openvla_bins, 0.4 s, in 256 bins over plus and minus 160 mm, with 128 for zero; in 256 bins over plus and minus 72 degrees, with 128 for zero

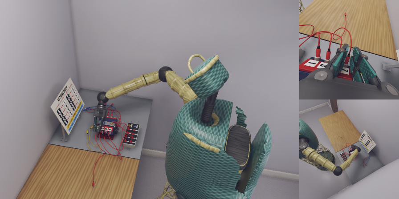R -373 212 1876, -17 98 -9, -99 -16 6, 17. Base. Camera 1534, 8 -76 -65

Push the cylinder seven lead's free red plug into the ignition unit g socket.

131 106 116 128 133 127 38 128 128 128
